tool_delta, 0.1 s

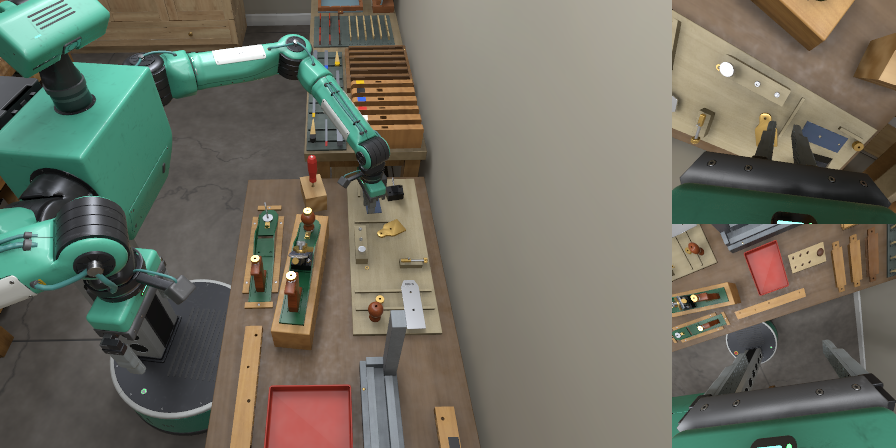R -274 593 316, 0 100 0, -12 0 -99, 110. L 91 995 933, 0 100 0, -34 0 94, 23. Base. Camera 1116, -1 76 65, 100 1 0

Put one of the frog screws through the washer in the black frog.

R500500500 L526483526500501498500 B500500500
